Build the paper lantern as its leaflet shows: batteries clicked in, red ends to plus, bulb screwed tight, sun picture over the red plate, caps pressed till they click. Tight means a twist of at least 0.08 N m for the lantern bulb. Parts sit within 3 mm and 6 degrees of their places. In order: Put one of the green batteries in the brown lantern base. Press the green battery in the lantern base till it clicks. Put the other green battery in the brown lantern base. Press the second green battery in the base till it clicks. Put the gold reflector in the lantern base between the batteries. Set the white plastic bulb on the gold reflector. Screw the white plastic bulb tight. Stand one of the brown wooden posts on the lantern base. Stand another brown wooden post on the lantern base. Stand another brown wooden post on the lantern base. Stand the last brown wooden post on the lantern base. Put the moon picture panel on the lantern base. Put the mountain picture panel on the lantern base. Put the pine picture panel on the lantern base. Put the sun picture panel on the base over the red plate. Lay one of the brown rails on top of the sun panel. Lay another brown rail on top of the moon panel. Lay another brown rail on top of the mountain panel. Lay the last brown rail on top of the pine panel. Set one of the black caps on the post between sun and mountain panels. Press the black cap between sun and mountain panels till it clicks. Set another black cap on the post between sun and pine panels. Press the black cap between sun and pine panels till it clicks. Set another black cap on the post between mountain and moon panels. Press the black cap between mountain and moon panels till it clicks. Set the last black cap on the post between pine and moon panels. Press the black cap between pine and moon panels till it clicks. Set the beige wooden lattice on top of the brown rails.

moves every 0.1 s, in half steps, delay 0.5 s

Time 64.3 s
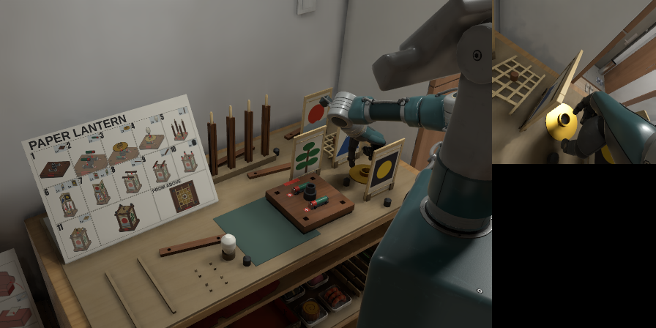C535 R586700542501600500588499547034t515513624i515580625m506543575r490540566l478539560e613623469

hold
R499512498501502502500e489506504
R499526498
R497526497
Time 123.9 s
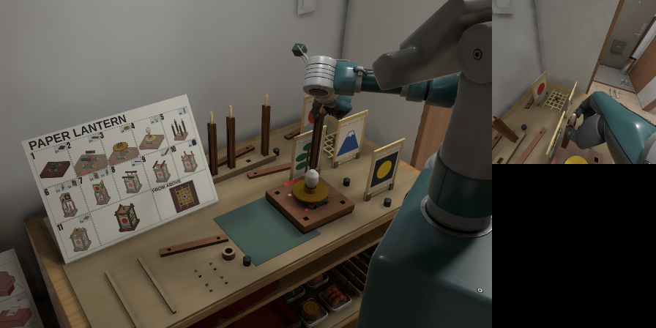C535 R549658530475590537585502553004t515534624i515562625m507545563r490542556l478542551e616611469

R503504497503506497500
R501504496
hold
hold
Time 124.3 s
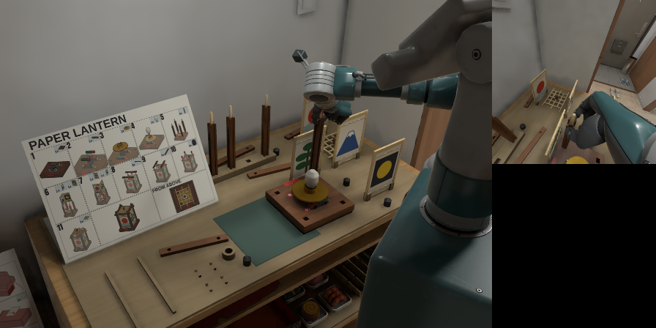C535 R549660530475590537585502553004t515534624i515562625m507545563r490542556l478542551e616611469

hold
R501500497
R501504497
R501508497498500501500
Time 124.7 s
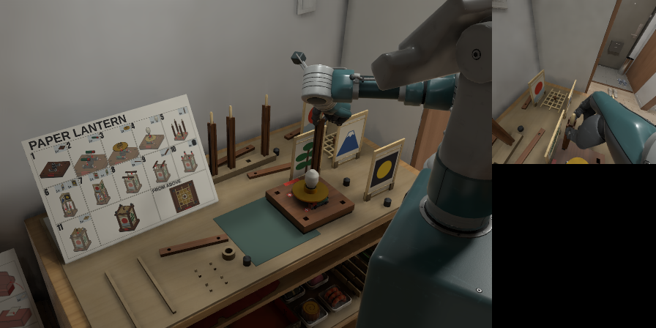C535 R549660530478589539586500551004t515534624i515562625m507545563r490542556l478542551e615612470

R499508498
R499508498
R501508496
R501508496
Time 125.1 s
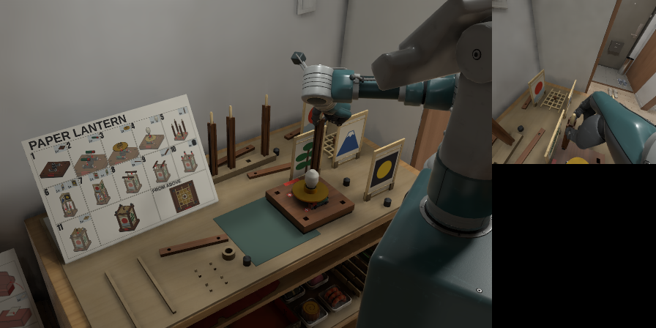C535 R549661530478589539586500551004t515534624i515562625m507545563r490542556l478542551e615612470

R501508497
R501508497
R501508497
R499508496
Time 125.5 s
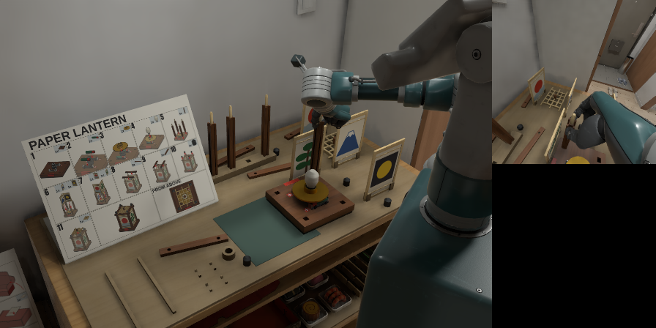C535 R549663530477590538586501551004t515534624i515562625m507545563r490542556l478542551e615612470

R499508496
R501506497
hold
hold
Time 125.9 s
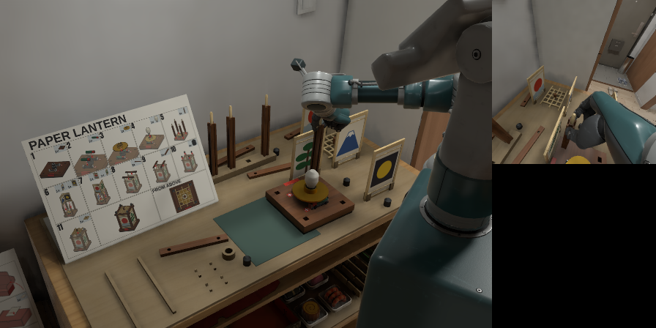C535 R549665530477590538586500551004t515534624i515562625m507545563r490542556l478542551e614612470

hold
Rt500505499i501495499
Rt499500500i500499500
Rt500499500i500501500
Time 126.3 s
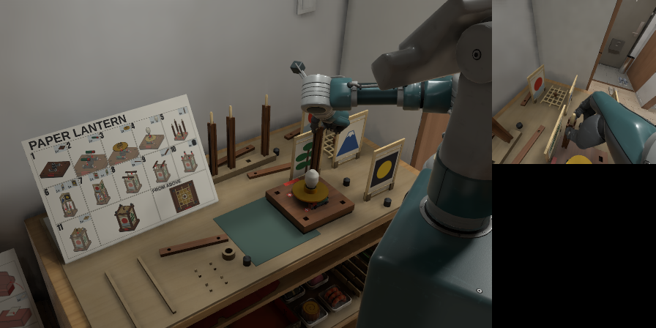C535 R549666530477590538586500551004t515534624i515562625m507545563r490542556l478542551e614613470

Rt500499500i500502500
Rt500498500i500502500
Rt500497500i500503500
R501498496t500491500i500508500m500498503r500500503l500499503
Rt500491500m500499503r500499504
Rt500493500m500498507r500498507l501498506
Rm500499507l501500504
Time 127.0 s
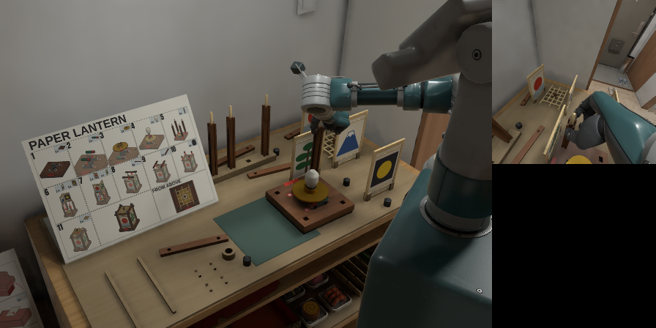C535 R549667530477590538586500551007t515532624i515563625m507545563r490542556l478542551e614613470

Rm499500506r500500504l500500503
Rt500499500m499501504r500500502l500500502
R501484497m500501502r500500502
R501460497
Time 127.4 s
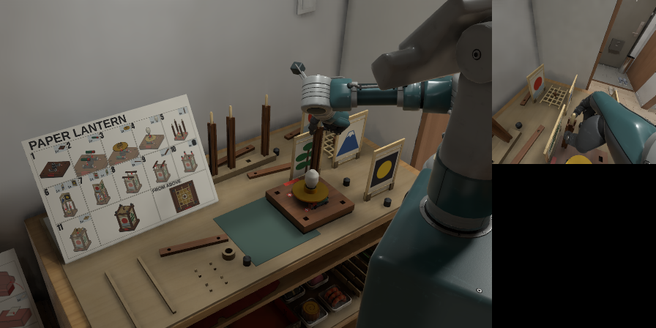C535 R549667530477590538586500551017t515525624i515570625m507544565r490542559l478541553e614613470

R499434498500492500500l501500501
R496416499497474499500r500500501
R479422505497456497500
R447446518497442497500l500499501
